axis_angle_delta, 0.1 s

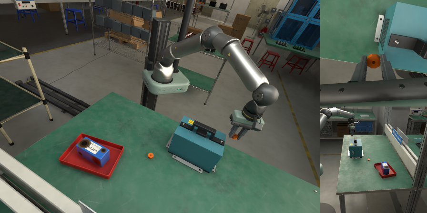R 693 66 189, 0 0 -100, -55 -84 0, 25. Base. Camera 949 -491 662, -67 39 -63, 37 91 17

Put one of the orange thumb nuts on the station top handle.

position: -0.4 -3.3 2.7; rotation: -0.03 0.00 -1.00 8.8; gripper: 0.0
base: 0.0 0.0 0.0
